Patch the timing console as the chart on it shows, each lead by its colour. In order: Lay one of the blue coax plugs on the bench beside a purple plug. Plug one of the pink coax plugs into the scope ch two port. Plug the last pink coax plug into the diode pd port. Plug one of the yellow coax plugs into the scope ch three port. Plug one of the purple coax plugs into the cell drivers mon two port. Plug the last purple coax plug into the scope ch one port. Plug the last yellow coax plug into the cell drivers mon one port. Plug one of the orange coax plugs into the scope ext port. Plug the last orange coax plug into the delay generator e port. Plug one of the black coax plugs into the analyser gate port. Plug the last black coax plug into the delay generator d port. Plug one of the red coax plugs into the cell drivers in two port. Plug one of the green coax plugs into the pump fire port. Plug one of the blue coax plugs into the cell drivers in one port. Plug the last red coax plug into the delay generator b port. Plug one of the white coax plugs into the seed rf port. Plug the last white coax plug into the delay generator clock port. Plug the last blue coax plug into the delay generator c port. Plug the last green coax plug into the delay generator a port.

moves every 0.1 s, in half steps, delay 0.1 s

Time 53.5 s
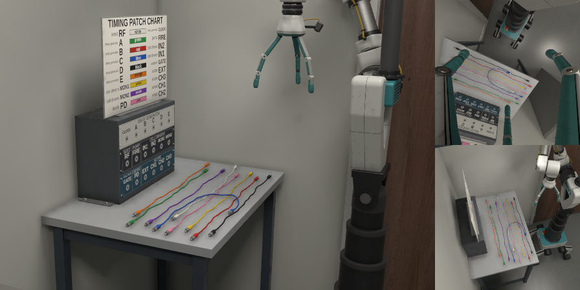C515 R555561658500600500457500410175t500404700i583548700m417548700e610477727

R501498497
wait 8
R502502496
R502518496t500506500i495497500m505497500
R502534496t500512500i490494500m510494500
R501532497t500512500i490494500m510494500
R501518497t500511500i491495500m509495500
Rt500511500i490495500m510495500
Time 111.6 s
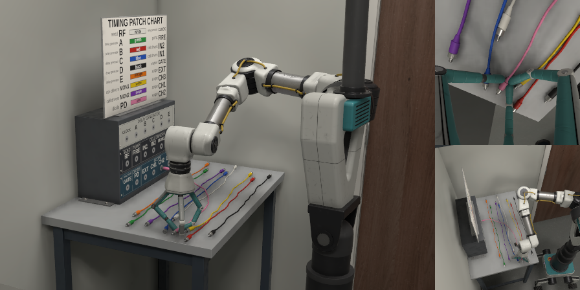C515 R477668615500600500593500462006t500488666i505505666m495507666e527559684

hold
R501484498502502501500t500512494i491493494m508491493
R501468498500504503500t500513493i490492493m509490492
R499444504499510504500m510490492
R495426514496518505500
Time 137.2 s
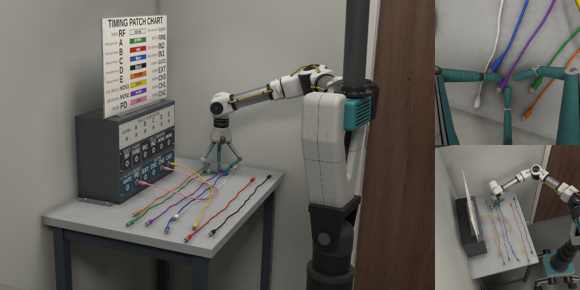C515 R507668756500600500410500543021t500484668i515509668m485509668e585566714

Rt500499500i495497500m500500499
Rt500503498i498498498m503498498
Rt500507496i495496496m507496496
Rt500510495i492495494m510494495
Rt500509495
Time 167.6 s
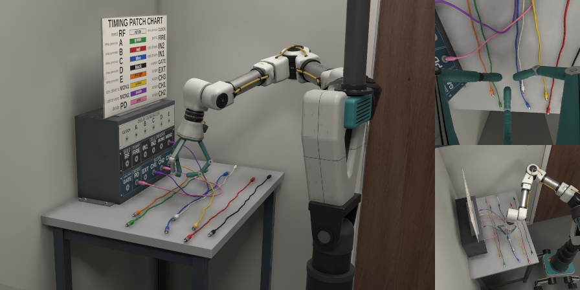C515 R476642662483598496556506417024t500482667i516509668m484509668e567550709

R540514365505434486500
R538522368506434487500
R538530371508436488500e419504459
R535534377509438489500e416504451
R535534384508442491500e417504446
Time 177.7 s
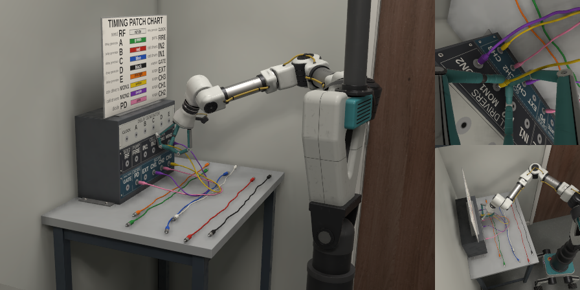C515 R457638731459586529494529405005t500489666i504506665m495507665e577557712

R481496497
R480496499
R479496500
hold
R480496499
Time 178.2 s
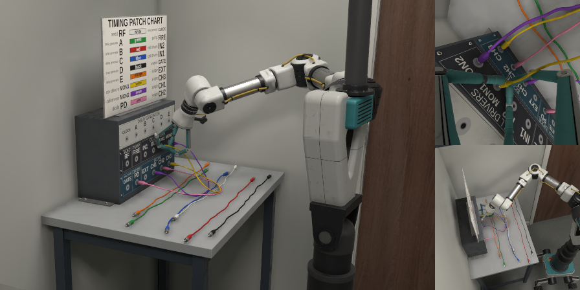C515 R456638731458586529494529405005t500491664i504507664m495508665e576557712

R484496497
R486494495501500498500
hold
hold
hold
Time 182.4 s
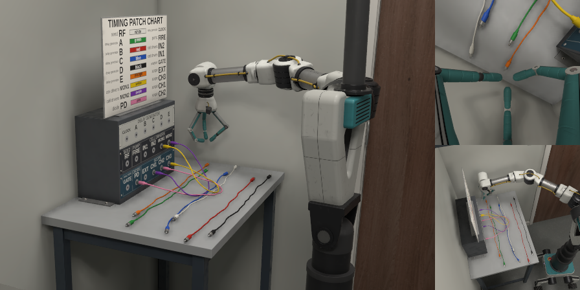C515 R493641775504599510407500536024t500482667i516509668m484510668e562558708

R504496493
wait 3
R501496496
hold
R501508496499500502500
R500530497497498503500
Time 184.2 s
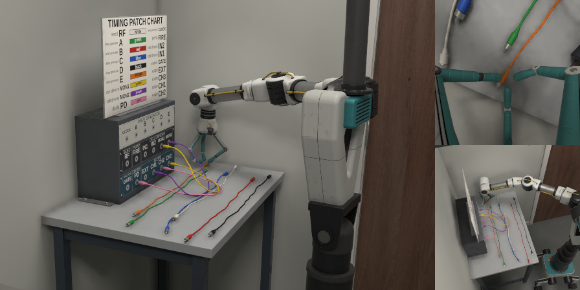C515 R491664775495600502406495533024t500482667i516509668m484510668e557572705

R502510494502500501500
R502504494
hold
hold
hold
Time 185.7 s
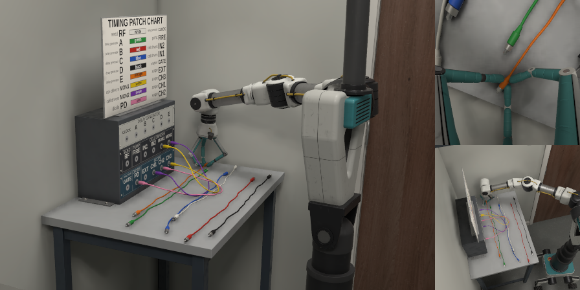C515 R491668775494600503406494533011t500487667i508506666m490507667e557574705

hold
Rm505494496
hold
hold
hold
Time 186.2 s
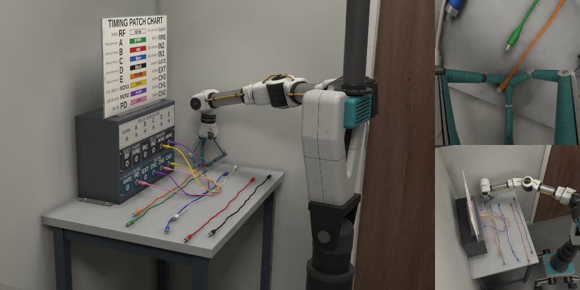C515 R491668775494600503406494533007t500488666i506506665m493507666e557574705

hold
R504494493
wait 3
R504480493500498500500t500510495i493493495m507492495
R504464493501494498500t500515491i487490490m513489490e500480500
R506440490503484497500t500518489i484488488m516487487
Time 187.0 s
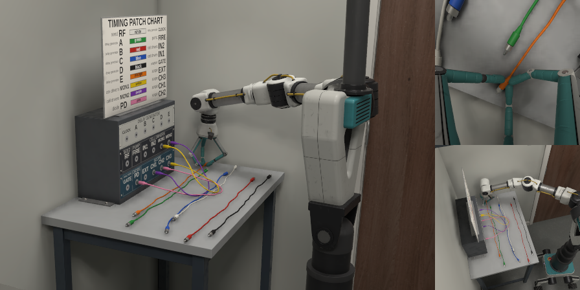C515 R491667774494600503406494533007t500488666i505506665m494507666e558573706

R512422484504474495500
R518406476507460492500
R526398470509450489500t500516491
R527392463511440488500
R523392459512436489500e561446516
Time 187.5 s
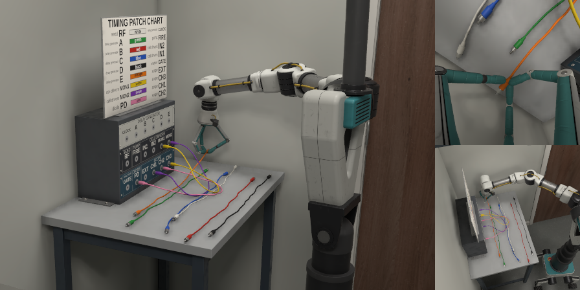C515 R493652772497600506401497513005t500490664i504506665m495508665e567563710

R517398456512432489500e553448512
R510408455515432489500e549454505
R503422454516430490500
R494436452517432493500
R488446453517432496500
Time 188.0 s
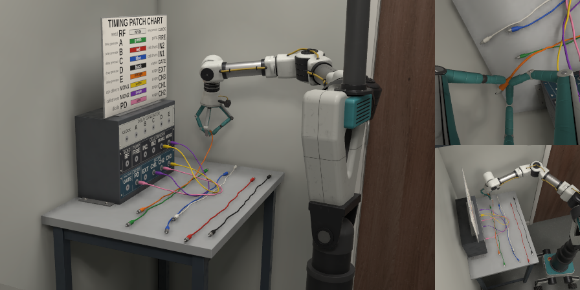C515 R497632765500599516406505465005t500490664i504506665m495508665e581552713

R485450450515432498500
R481452449517430499500
R476454445516430500500t500515492m515486487e536490502
R468454446516430503500e528488501
R459454446516432506500e524486500
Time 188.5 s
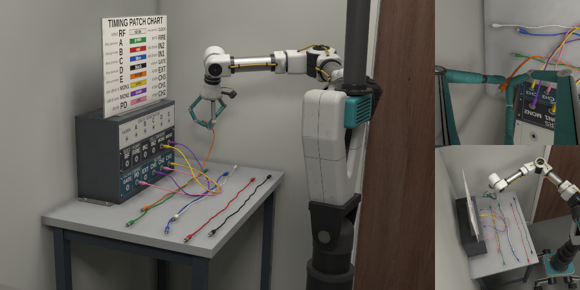C515 R493622755491596526435514425005t500490664i504506665m495508665e589549713

R448454447516432506500i486487487e514490499
R441458449515434507500
R436472458512442508500
R435492468509452508500
R441518486506470505500
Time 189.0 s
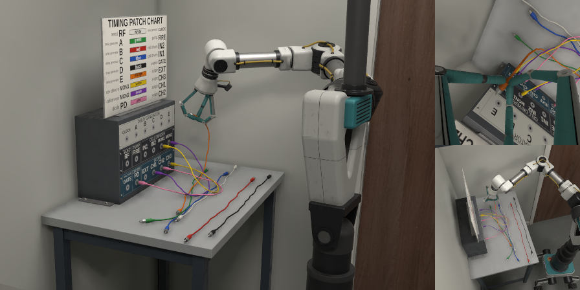C515 R481613745473592528476522405005t500490664i504506665m495508665e591547713

R448534499503484503500
R455542506
R464540508
R478526504
hold
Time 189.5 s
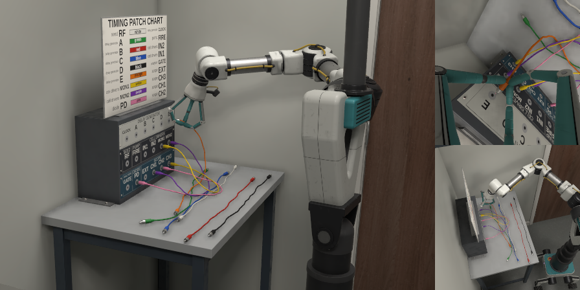C515 R469619745468591526489524403005t500490664i504506665m495508665e584550713

R500500497502500501500
R501498496
Rt500515493i486486487m515485486
hold
hold
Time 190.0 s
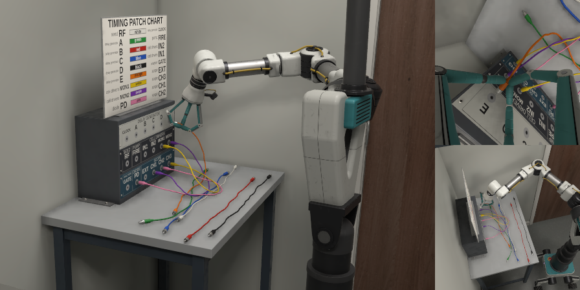C515 R468621745467591526489524404005t500490664i504506665m495508665e583551713

hold
R500496500
hold
R498498499
hold
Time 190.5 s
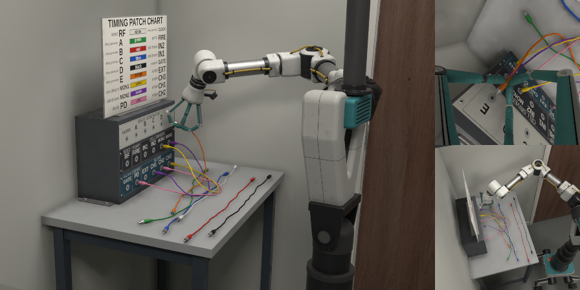C515 R468621746467591526489524404005t500489665i504506665m495507665e583551713

hold
hold
hold
R497496497t500513494i487487488m513486487
R491496498t500511496i490488490m510487490
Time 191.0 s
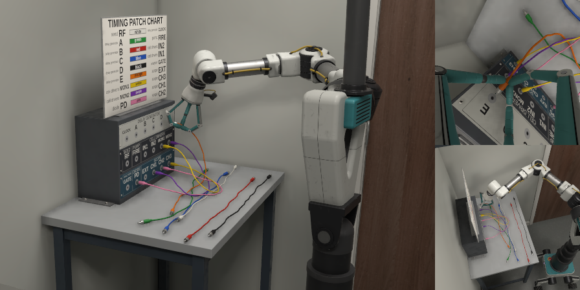C515 R468621746467591526489524404005t500489665i504506665m495507665e582551713

R487496499500500497500t500509497i492490491m508488491
R486496498t500509498i493491493m507489493
R487494499t500508497i494491493m506490493
R490494496i495492494m505491494
R493490499i496493495m504491495
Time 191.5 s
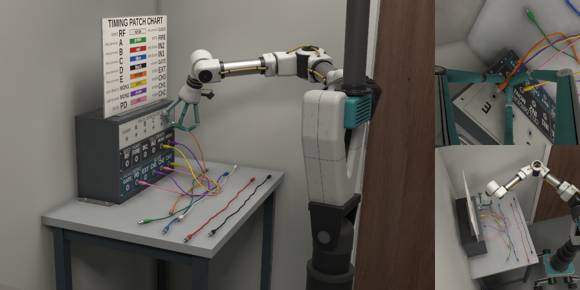C515 R465621746469591526490524403006t500487667i504505665m495507665e579550712

R494488500m503491495
R497486500500500503500i497493495
R500484500502500504500t500509496i497493496m503492496
R501480498m502492496
R501478496502500504500
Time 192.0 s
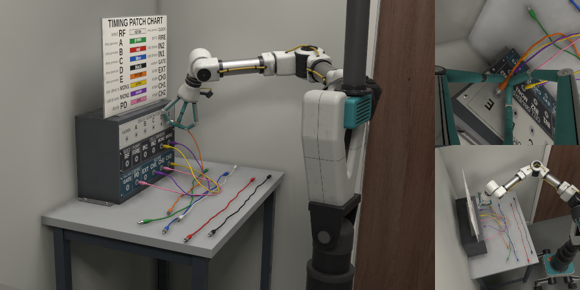C515 R464620746468591526489524404006t500487668i505505665m495506665e579550712

R499480492502498504500e507494501
R496482489505496504500i496495497e506490500
R495486488506492502500e506492500
R492490485509488502500e507500501
R492494488508488507500
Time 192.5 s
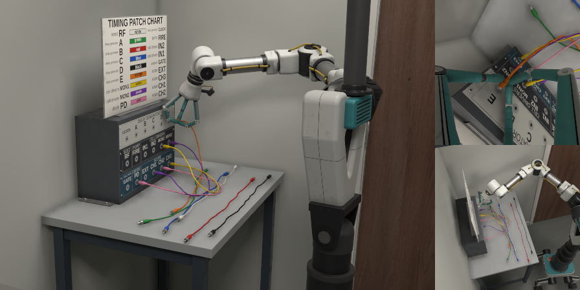C515 R464617746465589527491526404006t500487668i506504664m495506665e581549712

R494498489509490511500t500510494i497495498m501492497
hold
R495498493503496505500
Rt500510495i495496498m505495497
hold
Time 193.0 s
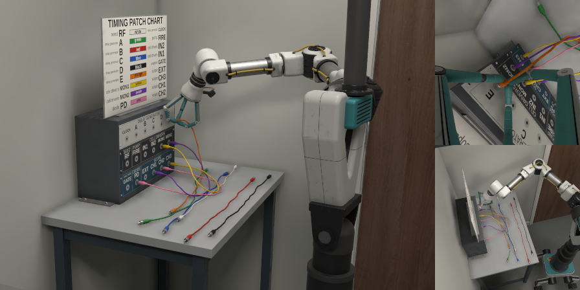C515 R463616745459586530495530405005t500487667i505504664m494506665e584550713

hold
hold
hold
hold
hold
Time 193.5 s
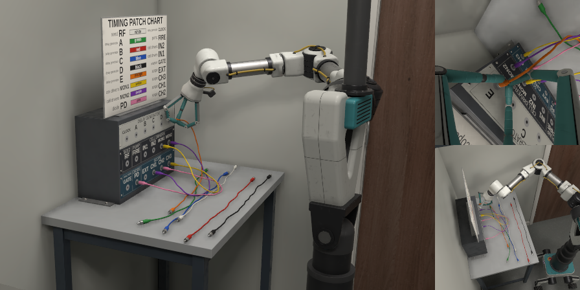C515 R463616745458586529495530405006t500488667i505505664m494506665e585550713

hold
hold
hold
hold
hold
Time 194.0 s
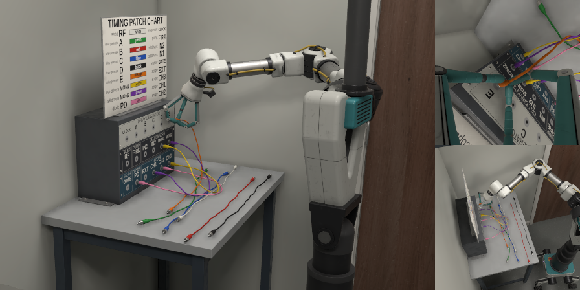C515 R463616745458586529495530405006t500488667i505505664m494506665e585550713

hold
hold
hold
hold
hold
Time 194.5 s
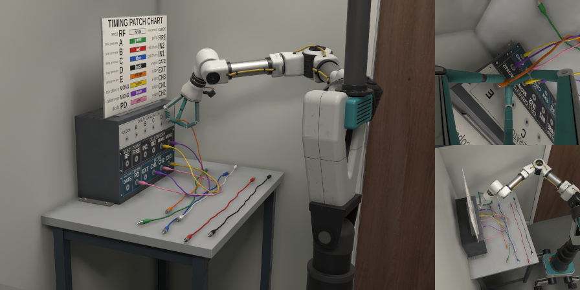C515 R463616745458586529495530405006t500488667i505505664m494506665e585550713

hold
hold
hold
hold
hold
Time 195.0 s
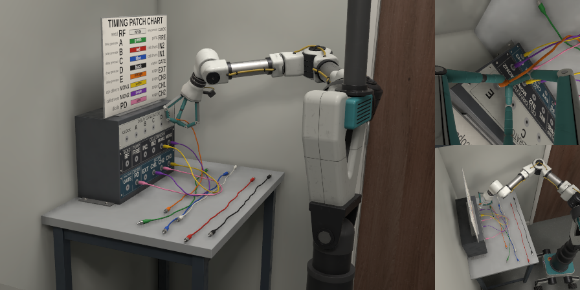C515 R463616745458586529495530405006t500488667i505505664m494506665e585550713

hold
hold
hold
hold
hold
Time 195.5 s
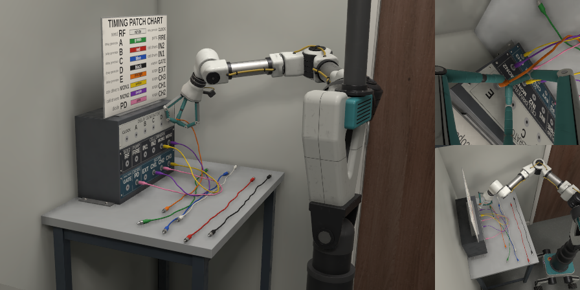C515 R463616745458586529495530405006t500488667i505505664m494506665e585550713

R504498493
R509496489
R516492488
R523484486
R532472485t500508496i498496498m504495497
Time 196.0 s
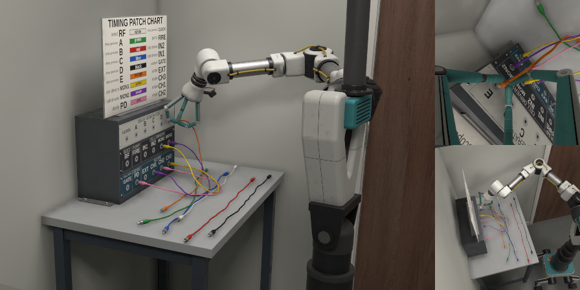C515 R464616744458586529495530405005t500488667i504505665m494506665e586550713

R539466486500502500500t500507497i499496499m502496498
R545472488498510499500
R549486492495518496500
R551504497493530496500
R554520502491536495500
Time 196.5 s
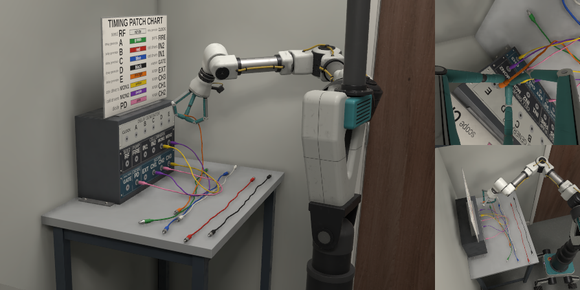C515 R472612742460586530491529405006t500488668i505505665m494507665e593549714

R553532506490542496500
R550536509490544496500e511510502
R542538513490544496500e504506501
R536540513490544496500e497504500
R531540516490544496500
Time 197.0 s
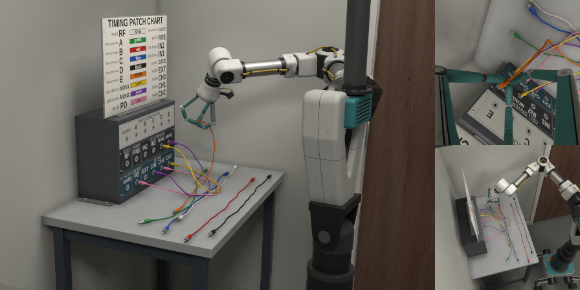C515 R483618744471590534464523409006t500488668i505505665m494507665e596551714

R525540520490544499500
R520536523489544501500i497497498
R517538523489544501500
R515538526489546501500
R512540526490544502500
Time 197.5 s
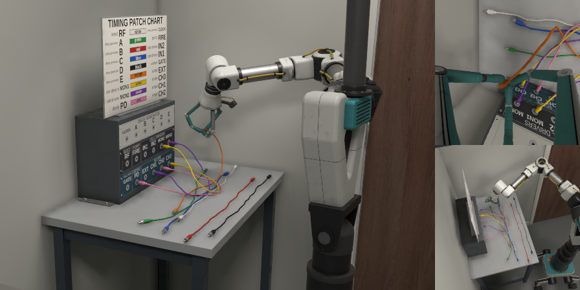C515 R489627749483593534438516424006t500488668i505505665m494507665e593553714

R509540526490544502500
R510538528490544505500
R509538526490544505500
R508538528490544505500e473510498
R503538530492544506500
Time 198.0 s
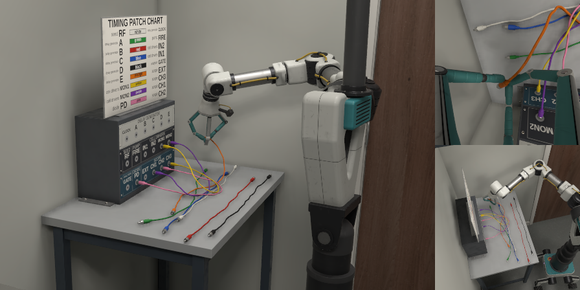C515 R492636755492595530416510447006t500488668i505505665m494507665e588556714

R499538531492544506500
R496540531491544508500
R491540535492544509500
R486538538492544509500
R480538538495544509500
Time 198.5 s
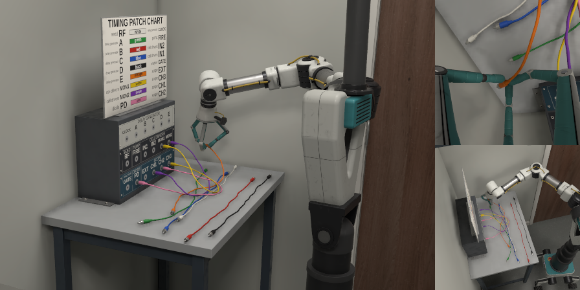C515 R492645762496597525403503476006t500488668i505505665m494507665e581559713

R477540538495542509500
R477540536495538509500
R481540528496530507500
R486540519498522506500
R492540509i497496497m502495499
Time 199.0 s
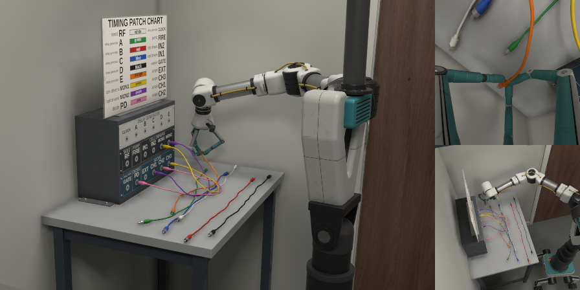C515 R487655770497598522400496505006t500488668i505505665m494507665e570565711

R499540502
R500536497502502501500e481520494
R503532497e483518496
R503524497e486512495
R500518497
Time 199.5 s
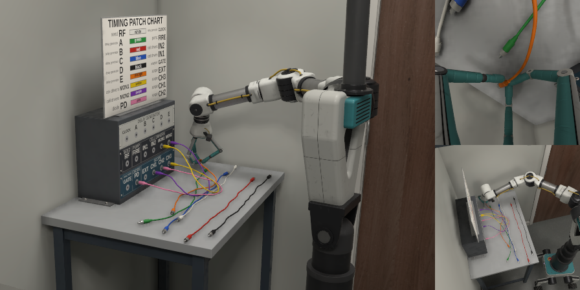C515 R486663772498598521401495511006t500488668i504505665m494507666e565569709

R503510497
hold
hold
hold
hold
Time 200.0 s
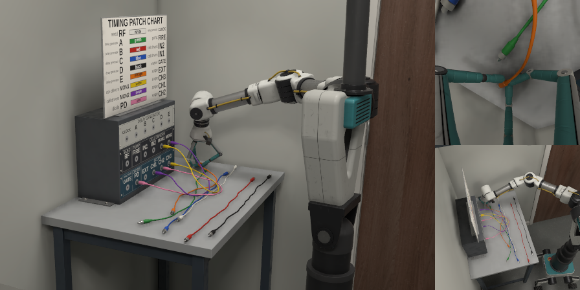C515 R486666772497598522401495511006t500488668i505505665m494507665e565570709

hold
hold
R503498497
hold
hold
hold
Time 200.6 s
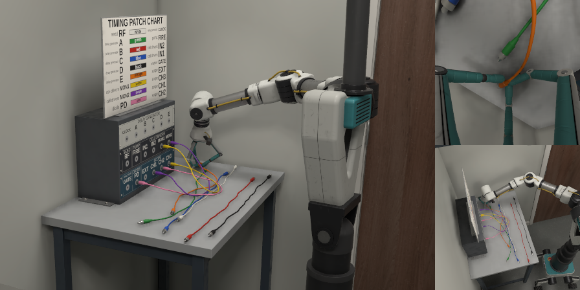C515 R486666772497598522401495511006t500488668i505505665m494507665e565570709

hold
Rt500503499i498498499m501498500
Rt500499500i499500500m501500500
Ri501501500m499500500
R501496496t500499499i502501500m498501500
Rt500498500i502501500m498501500
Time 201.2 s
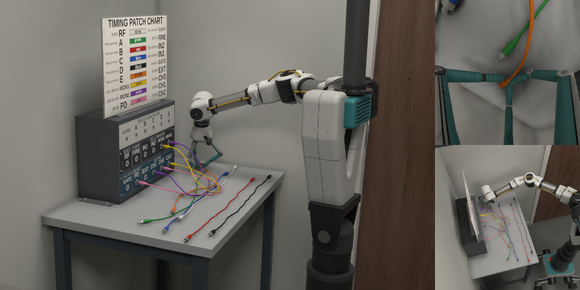C515 R487667772497598522401495511008t500486668i505506665m493507666e565570709

Rt500497500i503501500m497501500
Rt500492500i510505501m492503501
Rt500488499i515507501m487505501
Rt500492499i512505501m489504501
Rt500497500i507502501
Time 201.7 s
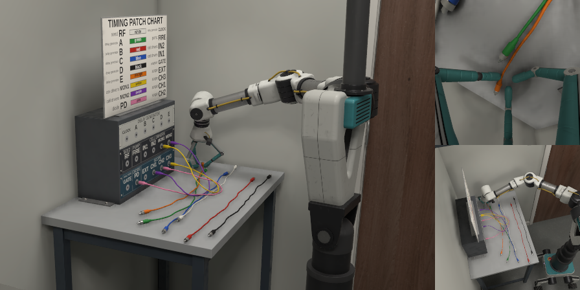C515 R487667772497598522401495511028t500477668i516511666m484511667e565570709

hold
hold
Rm499500500
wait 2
R501488496
R501480496
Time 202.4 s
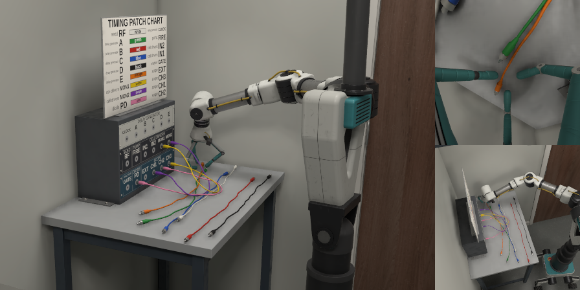C515 R487666772497598522401495511039t500474668i522513667m477513667e565570709

R501468498497500500500
R503462503496500502500
R504454511494500500500
R507446517492500501500
R507440525492500501500
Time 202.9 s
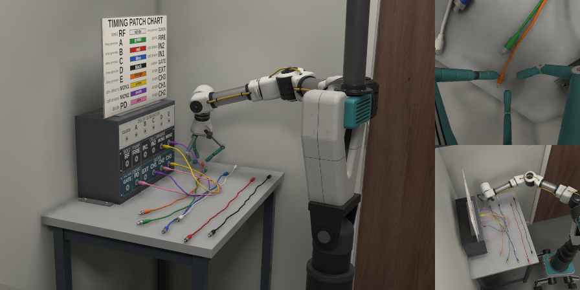C515 R487660773497598519401495511039t500474668i522513667m477513667e566568709

R509438526492500501500
R505454518494500500500
R505472507
hold
R501494496500500500500
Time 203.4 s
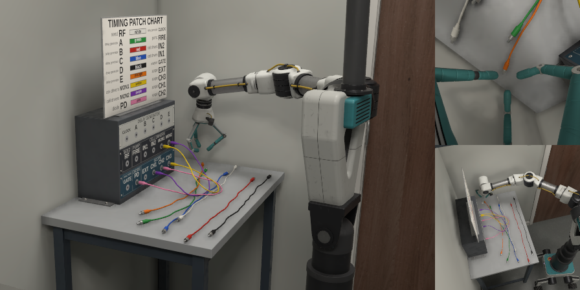C515 R488651777496599514401495511039t500474668i522513667m477513667e562566708

hold
R502498494
hold
Rt500503500i498499500m502499500
Rt500505500i496498500m504498500
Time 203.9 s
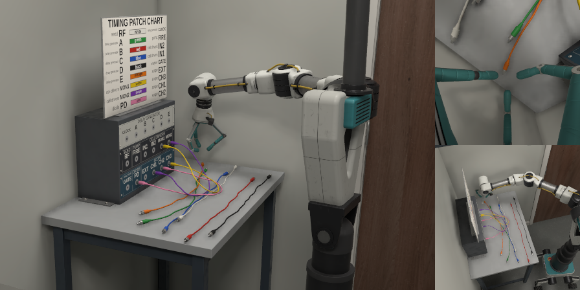C515 R488651777496599514401495511039t500474668i522513667m477513667e562566708

R501496496t500505500
Rt500505500i496498500m504498500
Rt500501500i499500500m500499500
Rt500503499i497498499m503498499
Rt500501500i499499501m502499501
Rt500502499i498499499m502499499
Rt500505498i495497498m505497498
